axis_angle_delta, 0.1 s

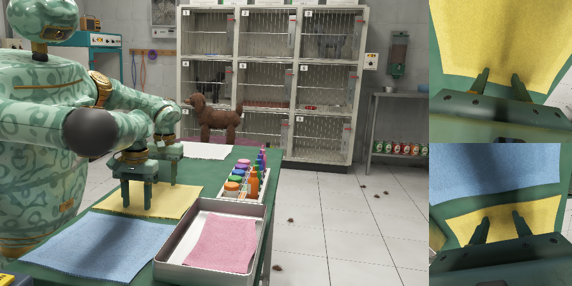R 353 32 24, 0 0 -100, -100 -4 0, 50. L 348 233 23, 0 -1 -100, -100 -5 0, 48. Base. Camera 794 -823 430, -25 94 -24, 96 27 3

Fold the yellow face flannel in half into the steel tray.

right position: 0.0 -0.1 -0.3; rotation: 0.59 -0.76 -0.27 0.1
left position: 0.0 0.0 -0.3; rotation: 0.03 0.05 -1.00 0.4
base: 0.0 0.0 0.0
